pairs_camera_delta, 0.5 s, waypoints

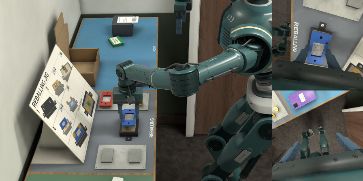R 195 -285 1857, 4 82 57, 23 -56 80, 110. L -27 97 1657, 4 82 57, -100 1 6, 51. Base. Camera 1929, -4 -82 -57

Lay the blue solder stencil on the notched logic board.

R: position x=+0 y=+0 z=+0 | L: position x=+0 y=+2 z=+3 rotation rx=+0.1 ry=+0.0 rz=+0.1 grip=-12 | base forward=+0 left=+0 turn_left=+0.0
